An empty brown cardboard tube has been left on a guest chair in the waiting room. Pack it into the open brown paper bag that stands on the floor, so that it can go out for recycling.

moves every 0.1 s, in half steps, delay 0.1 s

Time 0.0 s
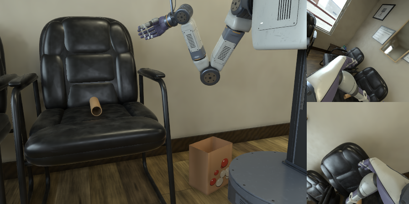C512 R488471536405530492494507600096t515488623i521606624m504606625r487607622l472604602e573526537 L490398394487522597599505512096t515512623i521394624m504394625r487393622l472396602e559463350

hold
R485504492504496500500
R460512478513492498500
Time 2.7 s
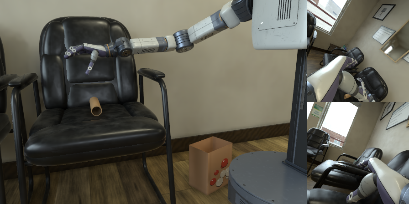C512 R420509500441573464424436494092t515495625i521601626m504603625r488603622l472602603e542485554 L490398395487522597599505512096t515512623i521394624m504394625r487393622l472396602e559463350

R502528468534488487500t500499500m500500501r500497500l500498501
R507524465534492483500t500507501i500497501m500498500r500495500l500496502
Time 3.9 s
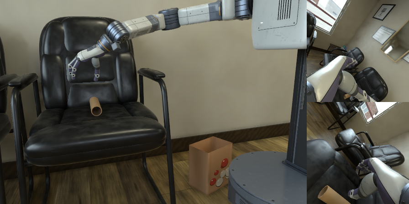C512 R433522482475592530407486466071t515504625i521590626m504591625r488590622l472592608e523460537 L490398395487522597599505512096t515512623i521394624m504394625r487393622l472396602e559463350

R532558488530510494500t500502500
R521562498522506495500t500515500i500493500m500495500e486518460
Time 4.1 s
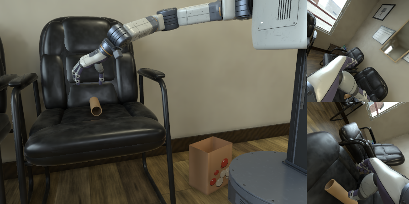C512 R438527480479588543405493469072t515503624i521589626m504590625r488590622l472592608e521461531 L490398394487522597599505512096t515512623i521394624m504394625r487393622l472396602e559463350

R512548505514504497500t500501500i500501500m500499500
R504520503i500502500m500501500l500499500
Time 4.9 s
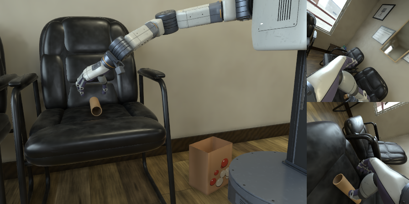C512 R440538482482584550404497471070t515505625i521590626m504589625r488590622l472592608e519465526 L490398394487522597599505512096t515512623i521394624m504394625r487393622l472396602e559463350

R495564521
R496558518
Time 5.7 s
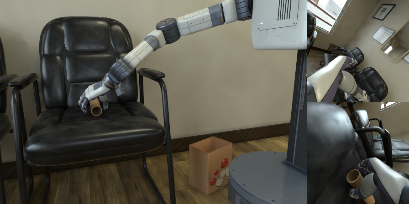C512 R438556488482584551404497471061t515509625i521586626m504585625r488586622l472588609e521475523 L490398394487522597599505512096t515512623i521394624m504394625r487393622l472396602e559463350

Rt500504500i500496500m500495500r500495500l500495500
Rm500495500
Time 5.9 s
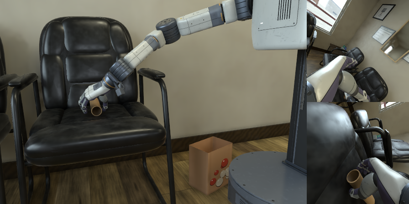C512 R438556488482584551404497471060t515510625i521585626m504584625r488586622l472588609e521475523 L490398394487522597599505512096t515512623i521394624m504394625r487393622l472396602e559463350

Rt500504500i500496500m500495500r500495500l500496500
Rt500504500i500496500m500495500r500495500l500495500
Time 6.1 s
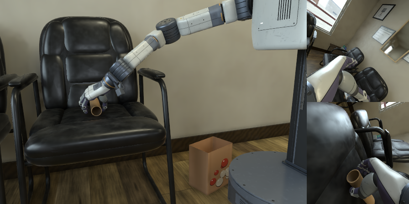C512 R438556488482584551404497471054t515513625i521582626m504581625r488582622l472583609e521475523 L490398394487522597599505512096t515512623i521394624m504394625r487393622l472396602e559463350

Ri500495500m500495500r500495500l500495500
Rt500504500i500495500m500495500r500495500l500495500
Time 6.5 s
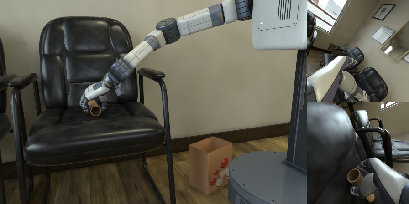C512 R438556488482584551404497471044t515517625i521576626m504575625r488576622l472577609e521475523 L490398394487522597599505512096t515512623i521394624m504394625r487393622l472396602e559463350

Rt500499500i500494500m499500500r500495500l500495500
Ri500494500r500495500l500495500
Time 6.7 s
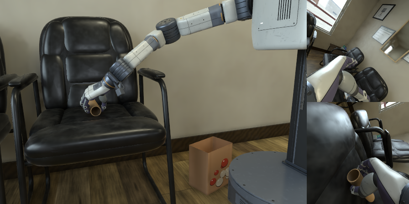C512 R438556488482584551404497471041t515517625i521573626m504574626r488573622l472574609e521475523 L490398394487522597599505512096t515512623i521394624m504394625r487393622l472396602e559463350

Rt500502500i500499500m500499500r500495500l500495500
Rt500511498i500497499m501497499
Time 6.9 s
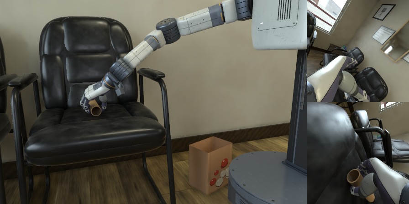C512 R438556488482584551404497471042t515516625i521570626m503574626r488570622l472571609e521475523 L490398394487522597599505512096t515512623i521394624m504394625r487393622l472396602e559463350

Rt501518497i500494498m501495499r500498500
Rt501522495i500490497m500494498r500497499
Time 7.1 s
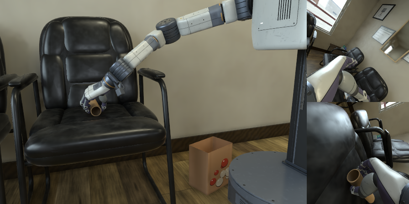C512 R438556488482584551404497471039t516518625i521571626m504573625r488569622l472569609e521475523 L490398394487522597599505512096t515512623i521394624m504394625r487393622l472396602e559463350

R502496499t501520496r500496499
R502484495i500489498m500493498l501499500
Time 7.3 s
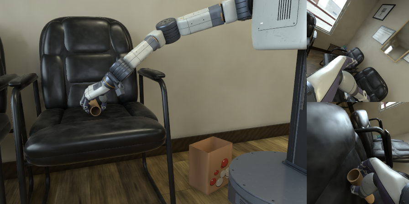C512 R438556488482584551404497471037t516519624i521571625m504573625r487569622l472568609e521475523 L490398394487522597599505512096t515512623i521394624m504394625r487393622l472396602e559463350

R504466489t500519496
R506440481
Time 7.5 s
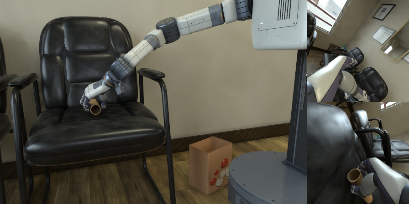C512 R438554487482584551404497471037t516519624i521570625m504572625r487568622l472568609e520474523 L490398395487522597599505512096t515512623i521394624m504394625r487393622l472396602e559463350

R508424476
R509418473
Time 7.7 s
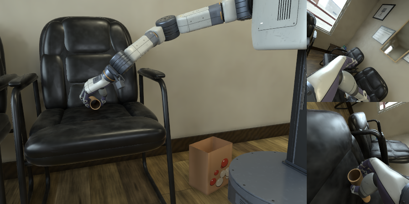C512 R439547485482584550404497471037t516519624i522570626m504572625r487567622l473567609e520471525 L490398395487522597599505512096t515512623i521394624m504394625r487393622l472396602e559463350

R511428477e496460506
R506456486
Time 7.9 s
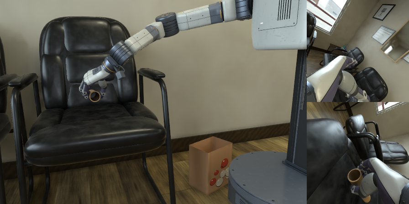C512 R440538482482584550404497471037t516519624i522570626m504572625r487567622l473567609e520467526 L490398394487522597599505512096t515512623i521394624m504394625r487393622l472396602e559463350

hold
hold
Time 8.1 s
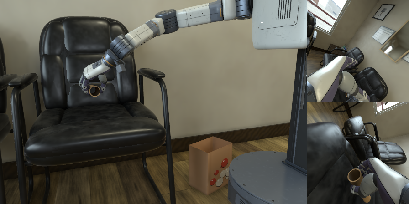C512 R441535481482584550404497471037t516519624i522570626m504572625r487567622l473567609e519464526 L490397394487522597599505512096t515512623i521394624m504394625r487393622l472396602e559463350

hold
R519488488495492503500
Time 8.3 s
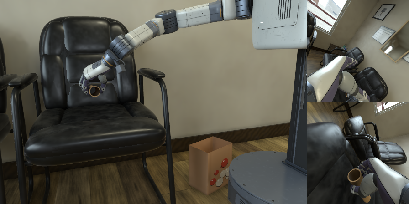C512 R441535481482584551404497471037t516519624i522570626m504572625r487567622l473567609e519464526 L490398395487522597599505512096t515512623i521394624m504394625r487393622l472396602e559463350

R539476476487482506500
R554468469481476507500
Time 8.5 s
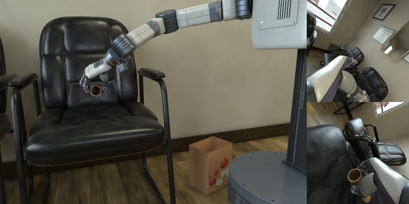C512 R443533479479585547406495467037t516519624i522570626m504572625r487567622l473567609e520464527 L490398394487522597599505512096t515512623i521394624m504394625r487393622l472396602e559463350

R563470466479472508500
R568472466477470507500
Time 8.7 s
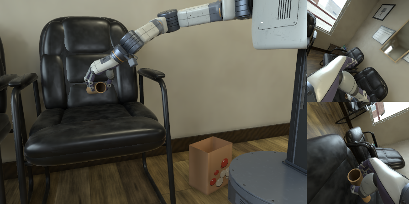C512 R449530475472588539409489459037t516519624i522570626m504572625r487567622l473567609e522462534 L490397395487522597599505512096t515512623i521394624m504394625r487393622l472396602e559463350

R571476467475470508500e531492561
R571478469474470506500e533498557
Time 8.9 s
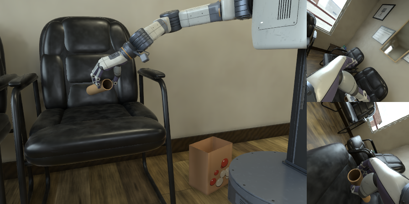C512 R456527471465590528415483450037t516519624i522570626m504572625r487567622l473567609e525462540 L490398394487522597599505512096t515512623i521394624m504394625r487393622l472396602e559463350

R571480471476472505500e533502553
R571482476476472505500
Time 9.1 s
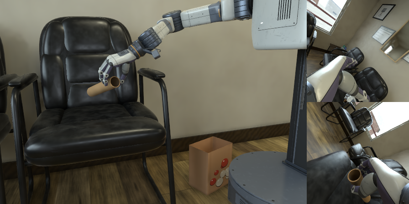C512 R463525467461591515421476443037t516519624i522570626m504572625r487567622l473567609e529462547 L490397394487522597599505512096t515512623i521394624m504394625r487393622l472396602e559463350

R574486478476470505500
R574486483475470504500
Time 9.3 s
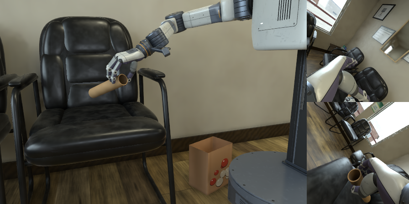C512 R471523464458590503428469438037t516519624i522570626m504572625r487567622l473567609e533462552 L490398394487522597599505512096t515512623i521394624m504394625r487393622l472396602e559463350

R575486485476470501500
R577486488476468501500
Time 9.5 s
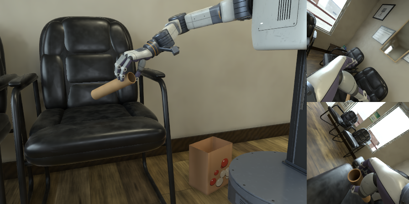C512 R479521461457590490436462433037t516519624i522570626m504572625r487567622l473567609e537463557 L490398395487522597599505512096t515512623i521394624m504394625r487393622l472396602e559463350

R576486491478468500500
R575486498479468499500
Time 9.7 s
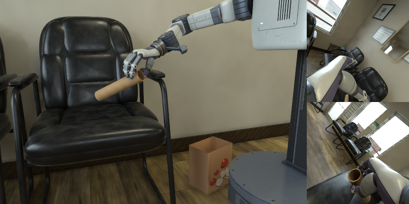C512 R487520459458588478444456430037t516519624i522570626m504572625r487567622l473567609e543464563 L490398394487522597599505512096t515512623i521394624m504394625r487393622l472396602e559463350

R577486502480468496500
R579484510482466496500
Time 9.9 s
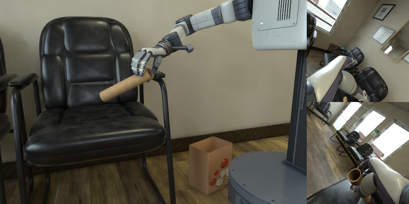C512 R496518459462586467453450427037t516519624i522570626m504572625r487567622l473567609e548465567 L490398394487522597599505512096t515512623i521394624m504394625r487393622l472396602e559463350

R575482516484464495500
R573482526487464493500
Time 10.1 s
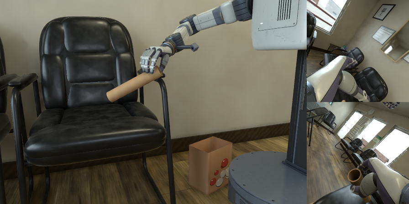C512 R504516459468584457461447425037t516519624i522570626m504572625r487567622l473567609e554464571 L490398394487522597599505512096t515512623i521394624m504394625r487393622l472396602e559463350

R571484534491464491500
R566486543493462490500
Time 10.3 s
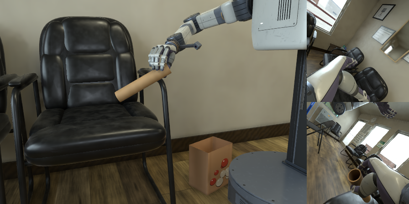C512 R512514462476583450470444423037t516519624i522570626m504572625r487567622l473567609e560462575 L490398395487522597599505512096t515512623i521394624m504394625r487393622l472396602e559463350

R565488548495462489500
R565492554500464487500
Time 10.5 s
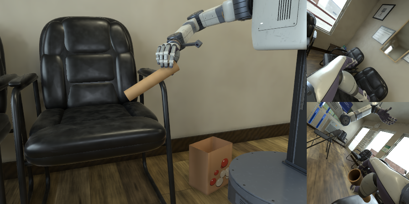C512 R520513466486582445479443421037t516519624i522570626m504572625r487567622l473567609e565458578 L490398394487522597599505512096t515512623i521394624m504394625r487393622l472396602e559463350

R567492558503464487500t499519496i499489497m500494499r501497499
R566496561506464486500
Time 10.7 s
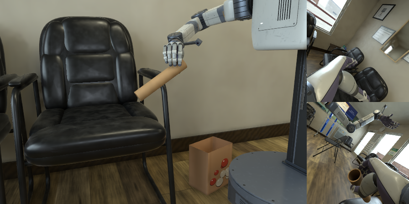C512 R528512472497583444487444418037t516519624i522570626m504572625r487567622l473567609e571456581 L490398395487522597599505512096t515512623i521394624m504394625r487393622l472396602e559463350

R565500562508464485500e536486513
R561508563512466485500e529482508 Le501500497
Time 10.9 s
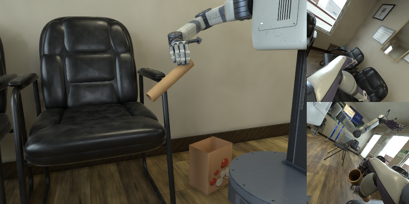C512 R536511478508584446495446416037t515519624i521570625m504572626r488567621l473567609e577455582 L490398394487522597599505512096t515512623i521394624m504394625r487393622l472396602e559463350

R559516564517468485500
R557530568521470485500
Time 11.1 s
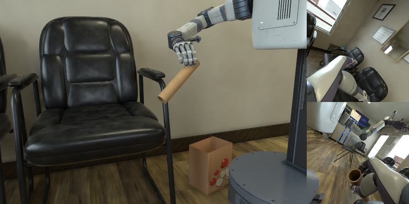C512 R543512485519585452503450413037t515519624i521570625m504572626r488567621l473567609e580453583 L490398395487522597599505512096t515512623i521394624m504394625r487393622l472396602e559463350

R551540571523472484500
R548550572526474485500
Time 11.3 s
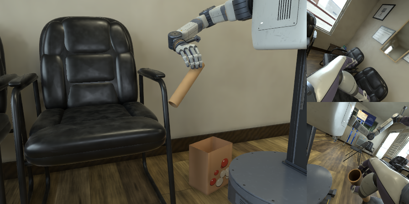C512 R550516493528588461510457410037t515519624i521570625m504572626r488567621l473567609e583452584 L490398394487522597599505512096t515512623i521394624m504394625r487393622l472396602e559463350

R546556573527476487500
R544558574527478487500
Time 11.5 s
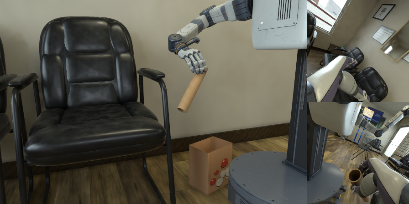C512 R555521501536589472516465408037t515519624i521570625m504572626r488567621l473567609e584451584 L490398394487522597599505512096t515512623i521394624m504394625r487393622l472396602e559463350

R542558575528480488500
R545558576529482490500
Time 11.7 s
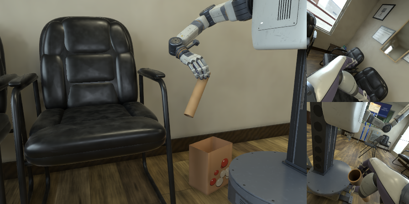C512 R560528509543589484522473406037t515519624i521570625m504572626r488567621l473567609e584451584 L490398394487522597599505512096t515512623i521394624m504394625r487393622l472396602e559463350

R547558575527482491500
R548558577528484493500
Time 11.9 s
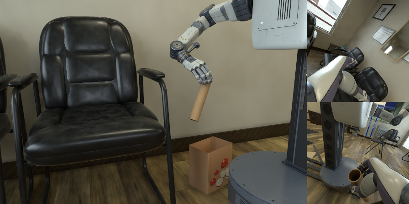C512 R566534518547588496527481406037t515519624i521570625m504572626r488567621l473567609e584450584 L490398394487522597599505512096t515512623i521394624m504394625r487393622l472396602e559463350

R548556577526486494500
R550556578527488495500e508498503
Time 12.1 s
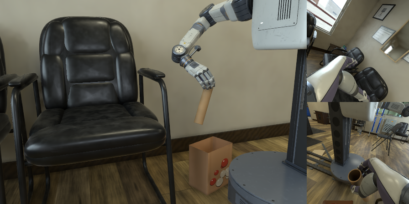C512 R571540527549587507532490406037t515519624i521570625m504572626r488567621l473567609e584450584 L490398394487522597599505512096t515512623i521394624m504394625r487393622l472396602e559463350

R550558573525488496500e503504501
R546566569521488498500
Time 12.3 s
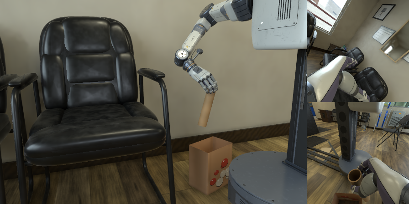C512 R577546535550585517536498407037t515519624i521570625m504572626r488567621l473567609e584450584 L490398394487522597599505512096t515512623i521394624m504394625r487393622l472396602e559463350

R542572562517490498500
R532566546513494500500
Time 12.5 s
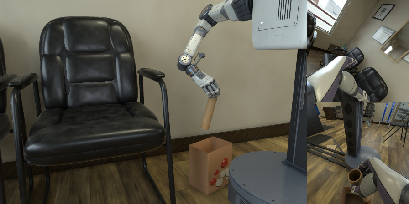C512 R582553543550583525540504408037t515519624i521570625m504572626r488567621l473567609e583451584 L490397394487522597599505512096t515512623i521394624m504394625r487393622l472396602e559463350

R523552533511496499500
R512530519
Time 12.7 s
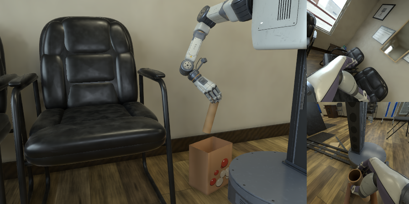C512 R585560547550581530541508409037t515519624i521570625m504572626r488567621l473567609e581452583 L490398395487522597599505512096t515512623i521394624m504394625r487393622l472396602e559463350

hold
hold
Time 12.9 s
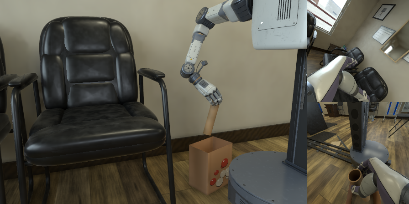C512 R586563549550580532542509410037t515519624i521570625m504572626r488567621l473567609e578454583 L490398395487522597599505512096t515512623i521394624m504394625r487393622l472396602e559463350

R499498498501500502500t501519496r500498499
hold
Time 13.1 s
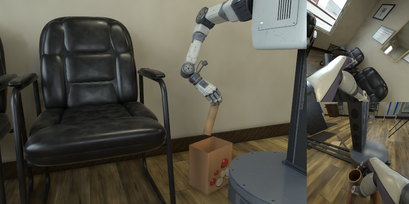C512 R586562549550581532542509410037t515519624i521570625m504572626r488567621l473567609e578454583 L490398394487522597599505512096t515512623i521394624m504394625r487393622l472396602e559463350

hold
R505528506
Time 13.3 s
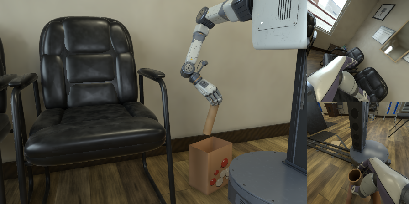C512 R586562549550581532542510410037t515519624i521570625m504572626r488567621l473567609e579454583 L490398394487522597599505512096t515512623i521394624m504394625r487393622l472396602e559463350

R513558512498500501500
R517582516
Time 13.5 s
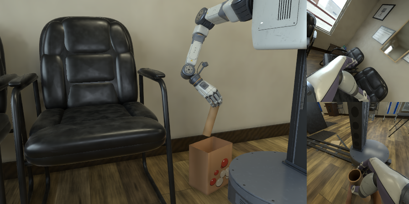C512 R587566550550581532542510410037t515519624i521570625m504572626r488567621l473567609e578455583 L490397394487522597599505512096t515512623i521394624m504394625r487393622l472396602e559463350

R518594518499500503500
R511602512
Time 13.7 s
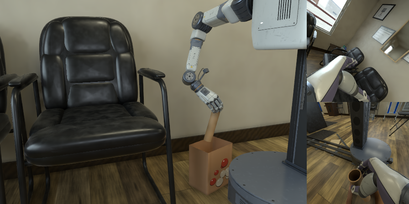C512 R588576551550581531542509410037t515519624i521570625m504572626r488567621l473567609e573460581 L490398395487522597599505512096t515512623i521394624m504394625r487393622l472396602e559463350

R504606504
R500604500
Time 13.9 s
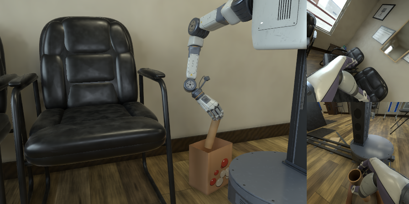C512 R589587553549581531542509410037t515519624i521570625m504572626r488567621l473567609e567467578 L490398394487522597599505512096t515512623i521394624m504394625r487393622l472396602e559463350

R500602500
R499602498501498502500
